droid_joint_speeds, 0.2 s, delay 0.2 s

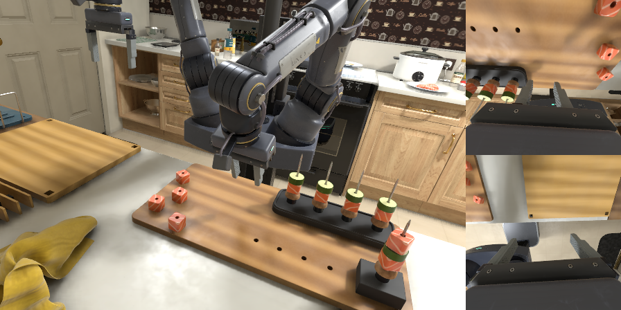R joints -18 -7 -22 103 -23 83 -2, 331 -339 261, 0 0 -100, 0 -100 0, 110. L joints -16 49 -3 72 -13 88 15, 476 108 107, -40 5 -91, -12 -99 0, 42. Torso joints 521. Base. Camera 976 228 421, -85 -26 -46, -34 94 9

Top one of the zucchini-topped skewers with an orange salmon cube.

[0.00, 0.00, 0.00, 0.00, 0.00, 0.00, 0.00, 0.00, -0.26, 0.53, 0.08, -0.61, 0.05, 0.16, 0.15, 0.62, 0.000, 0.000, 0.000, 0.00]
